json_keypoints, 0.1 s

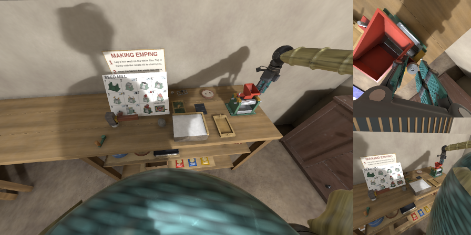R 864 -451 178, -1 -1 -100, 66 -75 0, 30. Camera 127 10 676, 63 10 -77, 15 -99 0
{"arm": {"points": [864.7, -450.4, 297.7, 847.3, -432.6, 177.7, 880.2, -469.8, 177.7]}}

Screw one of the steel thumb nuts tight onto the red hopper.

{"arm": {"points": [865.1, -449.7, 296.8, 840.4, -441.1, 177.0, 886.6, -460.2, 176.6]}}
